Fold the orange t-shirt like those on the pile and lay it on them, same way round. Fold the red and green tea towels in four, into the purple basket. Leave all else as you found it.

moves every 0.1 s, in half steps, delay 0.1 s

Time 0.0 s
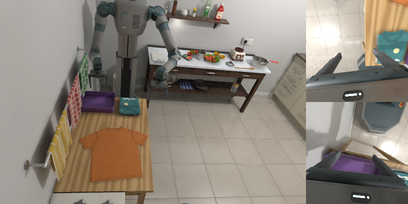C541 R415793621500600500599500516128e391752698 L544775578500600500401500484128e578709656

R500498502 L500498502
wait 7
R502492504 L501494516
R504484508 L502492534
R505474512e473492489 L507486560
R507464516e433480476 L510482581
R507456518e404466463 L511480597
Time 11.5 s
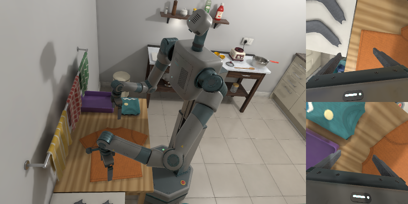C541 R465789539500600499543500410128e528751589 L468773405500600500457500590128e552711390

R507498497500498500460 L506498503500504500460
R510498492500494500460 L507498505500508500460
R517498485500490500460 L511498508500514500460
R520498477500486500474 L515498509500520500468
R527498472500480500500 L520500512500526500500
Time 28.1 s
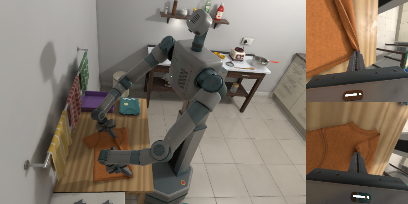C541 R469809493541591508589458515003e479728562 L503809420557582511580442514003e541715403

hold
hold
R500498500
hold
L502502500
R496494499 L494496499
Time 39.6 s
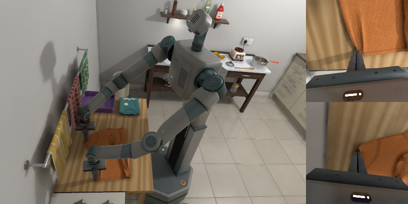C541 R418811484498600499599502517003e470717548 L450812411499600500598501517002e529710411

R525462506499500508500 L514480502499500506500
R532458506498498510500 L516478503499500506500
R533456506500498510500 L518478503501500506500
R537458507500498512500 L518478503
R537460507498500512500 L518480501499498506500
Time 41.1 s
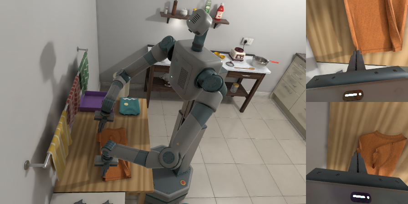C541 R443789489476597496595524518003e474723575 L461801413484599497597516517002e550711391

R553494509499500506500 L526494505
R555502510 L526498505499500506500
R557508512 L528502505
R559514512 L529506507499500504500
R559516512 L529508507
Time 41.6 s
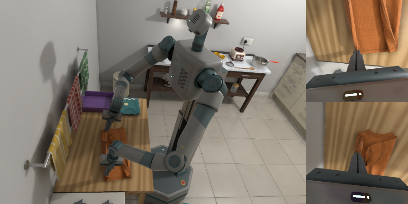C541 R454788491473596495595527517003e478727579 L466801414479598497596521517002e557713387

R557520512 L527510507
R555524510 L525514506500500502500
R553528511 L520514503
R549528511501500496500 L516514503
R543530510501500494500 L512514502500500498500
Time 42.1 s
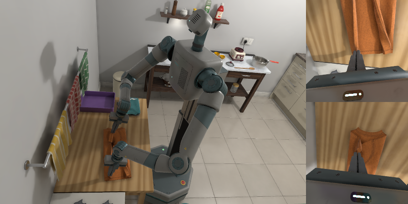C541 R466793493473596495595527517003e484731581 L471804414478597496596523517002e562715386

R541536509502500490500 L509516504501500494500
R537540507502500488500 L508518503502500490500
R535542506502500488500 L508518503502500490500
R532542506502500488500 L506516501501500492500
R525540506502500490500 L506514503501500494500
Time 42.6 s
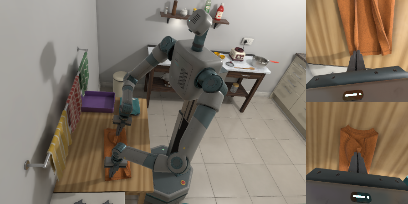C541 R474802494481598497596520518003e488734582 L473808415483598497597518518002e561716388

R520534503502500490500 L504512501501500494500
R515528505e501500496 L504510501
R511520504501500494500e499500496 L504508501501500496500
R506512503
hold
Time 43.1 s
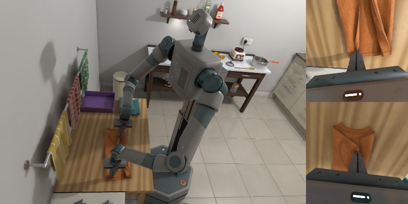C541 R477808495486599498597514518003e490735581 L474810415486599498597514518002e559716389

hold
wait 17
R502498500500500500527 L502500500500500500523
hold
hold
L500498502
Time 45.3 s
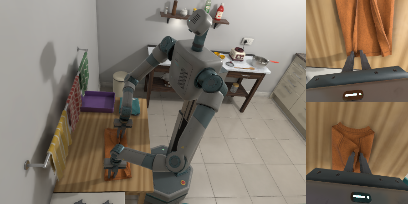C541 R477809495487599498597513518031e490735581 L474811415487599498598514518025e559716389

hold
L502496502500500498500
R502498502501500496500
R504496501501500494500 L504496503501500494500
R506496501502500490500 L504496503502500490500
R506494501502500486500 L506496501500500488500
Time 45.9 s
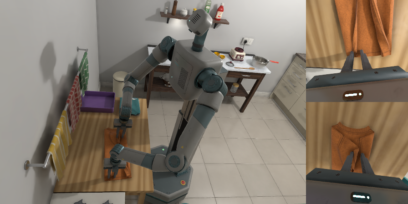C541 R477809495488599498598512518030e489735581 L474810415488599499598512518025e558716390

R508496503503500484500 L510496502500498486500
R509496504500500486500 L512496502500498486500
R514496502500500488500 L514496502502498486500
R525496506 L521496506502500490500
R539498509501500496500 L531496508
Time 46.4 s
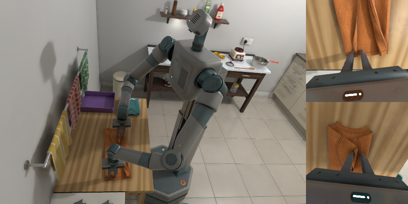C541 R479808495498600500598502518030e488735580 L475810415498600499598502518025e554715391

R547498510 L541498507
R547496508 L547498508
R539486507 L545496508e526496480
R532472506 L535490506e519494483
R523460506 L523476506
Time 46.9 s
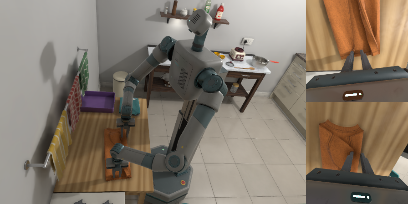C541 R488807497500600500598500518030e491736582 L483810417500600500598500518025e559715388

R519456505 L519464505
R517456505 L517458505
R516454503 L522458504
R514456502 L524464504
R512458502 L525468506
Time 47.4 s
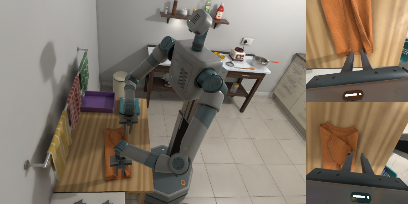C541 R492799498500600500598500518030e491736583 L488803417500600500598500518025e563713384

R509466504 L522476504
R506472503 L517482505
R504482503 L511488504
L508492503
hold
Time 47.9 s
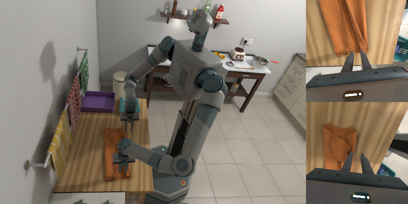C541 R493792498500600500598500518030e489735582 L492798418500600500598500518025e566711381

hold
L502498500500500500492
R500498500500498500500 L508498501
R498498498500496500500 L513498504500500500492
R495498495500492500500 L519500507500500500492
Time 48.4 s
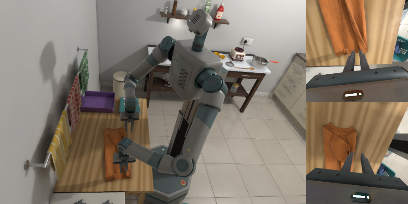C541 R493791498500600500598500518030e489735582 L492798418500600500598500518017e566711381

R493496493500490500500 L525500508500500500494
R490496488500488500500 L531500510
R488494486500486500500 L535502510
R486494485500484500500 L539504511
R485494483500482500500 L541506511
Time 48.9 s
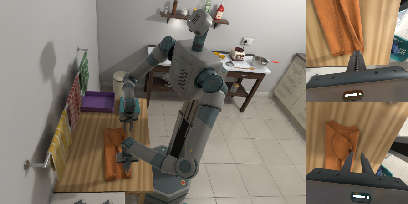C541 R491791496500600500597500526030e487734580 L497798420500600500598500518005e570711380

R481494480500480500500 L541508511
R481494480500478500500 L536510513
R481494480500478500500 L531514510
R481494480500478500500 L525514508
R481494480500478500500 L517516505
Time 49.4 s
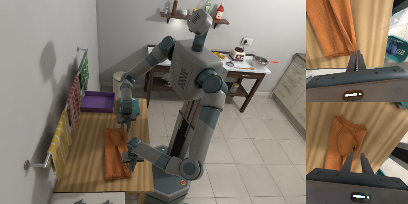C541 R487790492500600500592500540030e483731576 L505801422500600500598500518005e575713379

R479494480498478500500 L511518506
R481494480498478500500 L505526505
R481494480498478500500 L504532503
R481492480500478502500 L500532502
R481494480500478500500 L494526499
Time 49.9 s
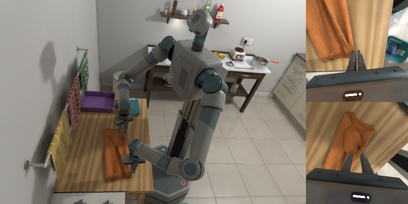C541 R483789487501600500584500554030e479728572 L507806422500600500598500518005e577715380

R481492480500478500500 L482516497
R481494480500478500500 L470506495
R481494480500478500500 L462500495
R481494480500478500500 L460498495
R481494480500480500500 L460498495
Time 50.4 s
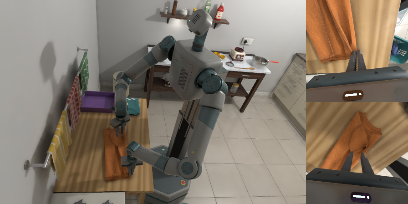C541 R479788482500600500574499567030e475724567 L503810422500600500598500518005e574716382

R481492480498480502500 L462498495500500500497
R481494480498478500500 L460498495
R481494480498478500500 L463496493498500502506
R481492480500478500500 L462496495
R481494480500478500500 L466498496
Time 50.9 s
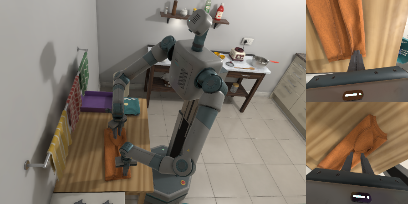C541 R474787477501600500561500579030e471720562 L494810420500600500598500518004e566716385

R481492480500478500500 L468498494500500500500
R481494480500478500500 L470496495
R481494480500478500500 L472490495
R481494480500478502500 L476484496
R481492480500478502500 L482474499
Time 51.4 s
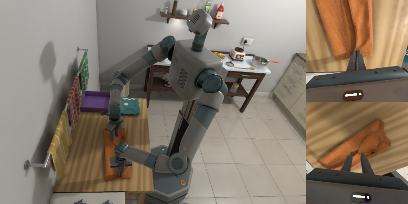C541 R470786473501600501549499587030e469717558 L487809419500600500598500518004e562715387

R483492481498478500500 L486466500
R481492480498478500500 L494462501
R481494480500480500500 L500462502
R481494480500480500500 L508464503
R481492480500480500500 L512466502
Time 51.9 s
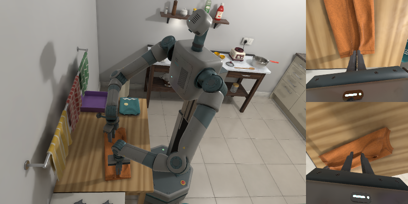C541 R466785469501600500534500594030e467714554 L484803418500600500598500518004e560713386

R485494483500480500500 L514468502
R486494485500482502500 L516472503
R488496490500486502500 L517476505
R490494490498488500500 L517480505
R493496493498490500500 L515484505
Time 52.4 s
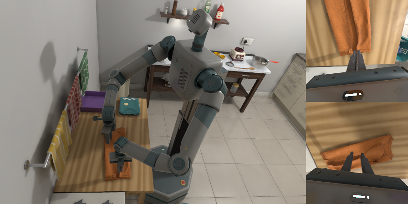C541 R462784465500600501521499598030e466711549 L487797419500600500598500518004e562711383

R495496495 L511486504
R498498498500496500500 L508490503
hold
hold
L502498502
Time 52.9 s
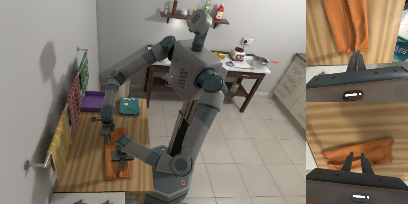C541 R461784463501600500516500599030e465710548 L489795419500600500598500518004e564710382

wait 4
L501498504
hold
hold
hold
R502498498500498500504 L502496502500494500528
R504498491 L504496503502488502500
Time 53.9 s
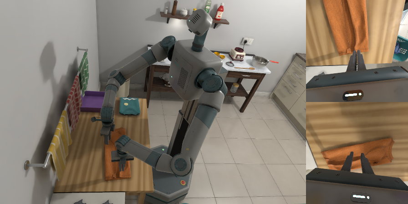C541 R461784463501600500516500599030e465710548 L489795419500600500598500518006e564710382

R505496483500496500500 L504494503502482502500
R506496475500494500500 L506492501501476504500e509500495
R506496467500492502500 L508490501501468504500
R507496461500492502500 L509488504503462505500
R510496457500492502500 L511486504503458505500
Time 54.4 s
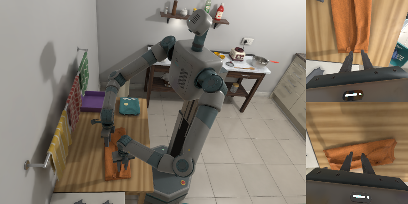C541 R462784458500600501512499599034e466709544 L490793419498600501594502534032e566711381

R510496455500490500500 L509486504505456505500
R510498455498490500500 L509486506505456505500
R510498455498490500500 L509488504503456505500
R510498457498490500500 L509486504503456507500
R510496455500490500500 L509486504503456507500
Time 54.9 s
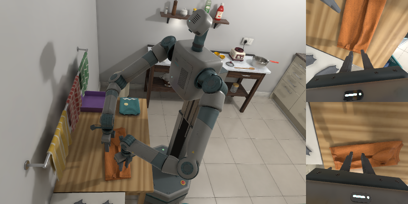C541 R463784448500600500505500600034e468708534 L492791420493600503578503563032e571713380

R508496457500490502500 L509486504503456507500
R510494455500490502500 L509486504503456505500
R510496457500490502500 L509488504503456505500
R510496457498492500500 L509488504503458505500
R510496455498492500500 L509486504503458505500
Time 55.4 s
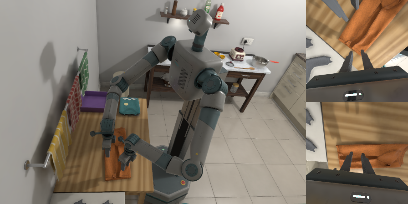C541 R465783438500600501497499600034e472706523 L494788420488599502553504585032e577715381

R508496455498490500500 L509486504503456505500
R508496455500490502500 L509486504503456507500
R510496457500490502500 L509488504503456507500
R512496455500490502500 L510486502503458507500
R510496457500490500500 L510486502505456505500
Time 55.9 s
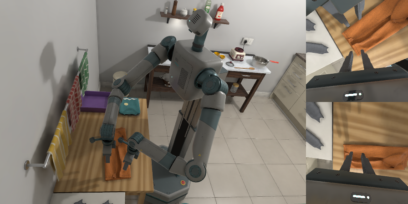C541 R467783428500600501491499600034e476703513 L495786420484599500523504597032e582718382

R510496457498490500500 L510486502505456505500
R510494457498492500500 L509488504503458505500
R509494461498492502500 L509488504503462505500
R508496467500492502500 L508488503501466504500
R506498475 L508490503502474502500
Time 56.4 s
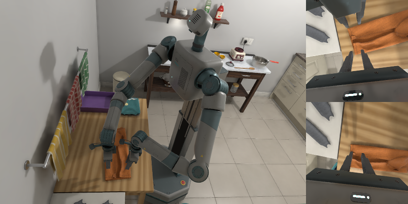C541 R468783418500600500484500599034e483699502 L497784420480598498492501600032e586722384

R505498483500496500500 L505494505502480502500
R504496491
R500496498 L502496502
hold
hold
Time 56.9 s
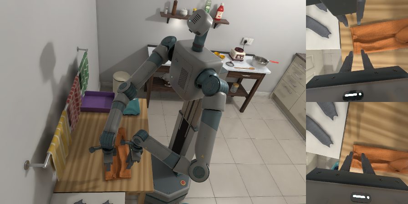C541 R469783415500600500481500598034e487697496 L498783420479598497481499598032e588723385

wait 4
R501496506
hold
hold
hold
L502500502
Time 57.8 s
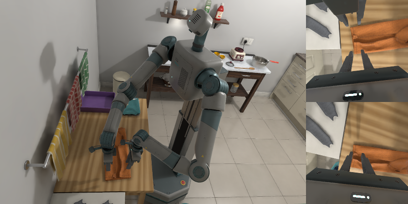C541 R469782415500600500481500598034e487697497 L498783420479598497481500598032e588723385

R501506504e503504494 L502508502e494504497
R501520504e503518494 L502522502e494518497
R501538504e503536494 L500538502e496536497
R501554504e507548493 L500554502e498550502
R502560502e510554492 L500560502e500556502
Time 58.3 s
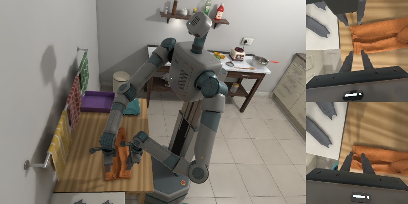C541 R469787415500600500481500598034e487700497 L498787420480598497481500598032e588726385

R502560502e510554492 L502560502e500556502
R502556502e507554493 L502554502e498556502
R501554504e505554495 L502554502e498556502
R503552505e505554495 L501552504e498556500
R501550504e503552494 L499552504e498554500
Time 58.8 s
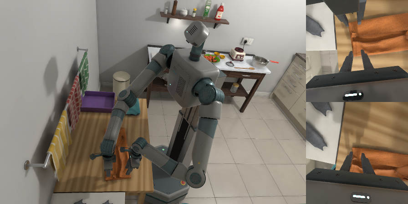C541 R469800415500600500481500598034e487712496 L498800420480598497481500598032e588738385

R502542502e500550498 L500542502e496552497
R502528502e498538498 L500528502e494540497
Re500520498 Le496520497
hold
hold
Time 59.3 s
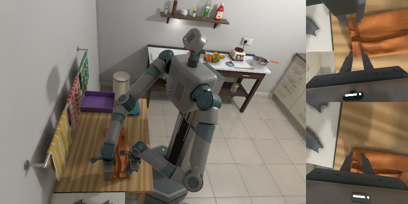C541 R469807415500600500481500598034e486721497 L498808420479598497481499598032e587748385

R501498504
hold
hold
L502500502
R501502504 L502502502
R501504504 L500504502
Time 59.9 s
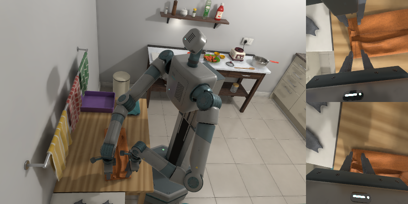C541 R469808415500600500481500598034e486721497 L498808420479598497481500598032e587748385

R501508504 L500504502
R502506502 L500504502
R502506502 L500506502
R502506502 L500506502
R501506504 L500506502
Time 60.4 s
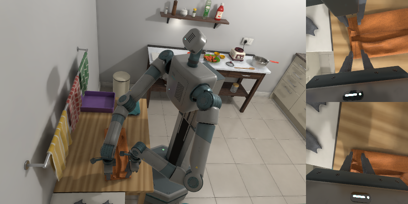C541 R469809415500600500481500598034e487722496 L498809420480598497481500598032e587748385

R501506504 L500504502
R501506504 L500506502
R504506503 L498506502
R502506502 L498506502
R501504504 L500504502
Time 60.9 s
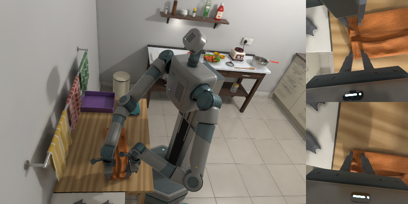C541 R469811415500600500481500598034e488722496 L497811420479598497481500598032e587749385

R501502504 L500504502
R501502504
hold
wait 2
R501502504500500500497 L500504502500500500497
hold
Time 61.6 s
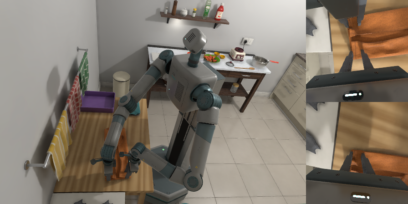C541 R469811415500600500481500598033e489722495 L497811420480598496481500598031e587749386

R501504504500500500497 L502504502500500500497
hold
R501504504500500500497 L501504504500500500497
hold
R501504504500500500497 L501504504500500500497
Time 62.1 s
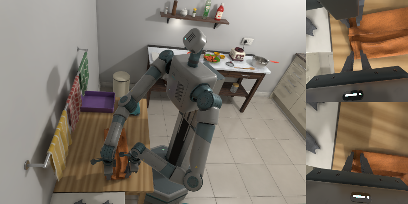C541 R469811415500600500481500598026e489722495 L497811420479598496481500598024e587749386

hold
R501504504500500500497 L502504502500500500497
hold
R501504504500500500497 L502504502500500500497
hold
